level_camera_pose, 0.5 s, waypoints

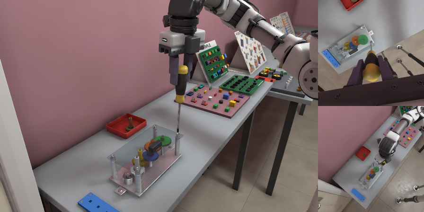R 57 217 602, -1 100 3, 79 -1 61, 33. Base. Camera 1275, 0 44 90, 100 -1 0
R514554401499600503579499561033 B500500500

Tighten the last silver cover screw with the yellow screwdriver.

R514554401498600501513500599024
